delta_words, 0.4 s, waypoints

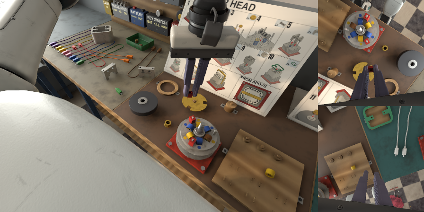R 323 261 40, 0 100 0, 36 0 -93, 16. L 89 290 293, 0 100 -1, -100 0 1, 13. Base. Camera 1252, 0 77 64, 100 0 0

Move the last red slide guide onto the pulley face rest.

R right 0 L left 44 down 49 away 103 tipaway 1 ccw 8 close 4 B500500500
